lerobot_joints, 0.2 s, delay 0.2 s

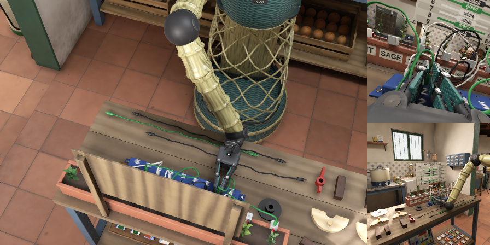R joints 103 5 29 94 10 84 150, 927 -49 863, 99 -15 -1, -15 -99 0, 11. Torso joints 642. Base. Camera 1556 -59 2308, -51 -10 -85, -18 98 0
{"j1.pos": 102.8, "j2.pos": 4.6, "j3.pos": 28.8, "j4.pos": 93.9, "j5.pos": 10.0, "j6.pos": 84.1, "j7.pos": 149.7, "grip.pos": 10, "t1.pos": 642.3, "forward.pos": 0.0, "left.pos": 0.0, "turn_left.pos": 0.0}

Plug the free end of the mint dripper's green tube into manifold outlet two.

{"j1.pos": 102.8, "j2.pos": 4.7, "j3.pos": 28.9, "j4.pos": 93.9, "j5.pos": 10.1, "j6.pos": 83.8, "j7.pos": 149.6, "grip.pos": 39, "t1.pos": 642.3, "forward.pos": 0.0, "left.pos": 0.0, "turn_left.pos": 0.0}
